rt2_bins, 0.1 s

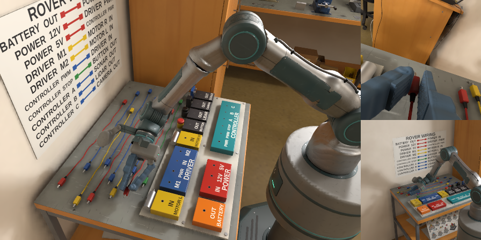R 635 280 51, 6 90 -44, 100 -3 8, 11. Base. Camera 391 710 726, 16 -75 -65, -97 -25 5

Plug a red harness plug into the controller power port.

0 127 123 137 124 128 128 254 128 128 128
